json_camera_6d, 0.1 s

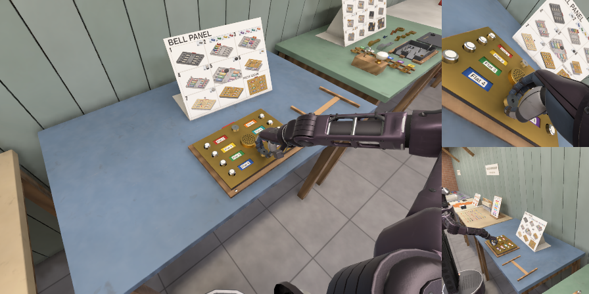R 142 16 676, -1 64 77, -55 -65 53, 19, tips 13 24 104, 20 56 105, 6 55 105, -9 36 47, -18 35 43. Base. Camera 565, 0 -65 -76
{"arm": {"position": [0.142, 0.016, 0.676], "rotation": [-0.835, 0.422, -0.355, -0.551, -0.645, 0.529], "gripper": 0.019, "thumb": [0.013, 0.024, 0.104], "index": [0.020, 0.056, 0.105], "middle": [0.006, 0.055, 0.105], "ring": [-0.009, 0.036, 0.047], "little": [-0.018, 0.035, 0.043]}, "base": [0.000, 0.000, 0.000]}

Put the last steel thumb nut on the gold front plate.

{"arm": {"position": [0.142, 0.016, 0.677], "rotation": [-0.877, 0.366, -0.310, -0.480, -0.675, 0.560], "gripper": 0.004, "thumb": [0.014, 0.037, 0.100], "index": [0.019, 0.050, 0.103], "middle": [0.005, 0.047, 0.102], "ring": [-0.009, 0.036, 0.047], "little": [-0.018, 0.035, 0.043]}, "base": [0.000, 0.000, 0.000]}
